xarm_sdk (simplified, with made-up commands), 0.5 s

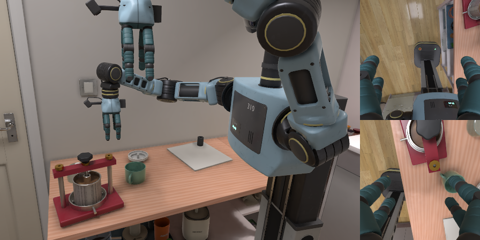R 516 -268 1124, 0 0 -100, 10 -100 0, 81, tips 19 -49 131, 19 48 131, -19 48 131, -19 -48 131. L 457 123 1414, 0 0 -100, 0 -100 0, 112, tips 19 66 131, 19 -66 131, -19 -66 131, -19 66 131. Base. Camera 505 669 1490, -25 -91 -32, -97 24 5
right.set_servo_cartesian([516.0, -267.9, 1124.3, -179.8, -0.1, 5.6])
right.set_gripper_position(614)
right.move_thumb(18.9, -48.7, 130.6)
right.move_index(18.6, 48.3, 131.1)
right.move_middle(-18.6, 47.6, 130.9)
right.move_ring(-18.6, -47.6, 131.1)
left.set_servo_cartesian([456.6, 122.8, 1414.0, -179.9, 0.1, 0.1])
left.set_gripper_position(850)
left.move_thumb(18.6, 66.1, 131.0)
left.move_index(18.6, -66.1, 131.0)
left.move_middle(-18.6, -66.1, 131.0)
left.move_ring(-18.6, 66.1, 131.0)
base.move(0.0, 0.0, 0.0)

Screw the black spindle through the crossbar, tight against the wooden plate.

finish()
